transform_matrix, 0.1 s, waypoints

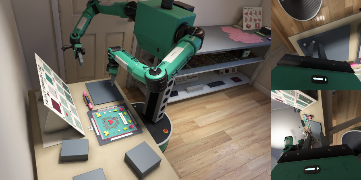R 487 -283 944, 29 85 -44, -15 -41 -90, 31. L 400 -48 905, 0 0 -100, 72 69 0, 17. Base. Camera 1092 727 1666, -61 -50 -62, -71 69 14
right matrix: 0.946 -0.148 0.287 0.487 -0.323 -0.411 0.853 -0.283 -0.008 -0.900 -0.436 0.944; gripper: 0.031
left matrix: -0.689 0.725 0.001 0.400 0.725 0.689 -0.002 -0.048 -0.002 -0.001 -1.000 0.905; gripper: 0.017
base: 0.000 0.000 0.000

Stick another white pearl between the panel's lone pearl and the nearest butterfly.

right matrix: 0.946 -0.139 0.292 0.487 -0.323 -0.413 0.851 -0.282 0.002 -0.900 -0.436 0.944
left matrix: -0.671 0.741 0.000 0.393 0.741 0.671 0.000 -0.059 0.000 0.000 -1.000 0.899
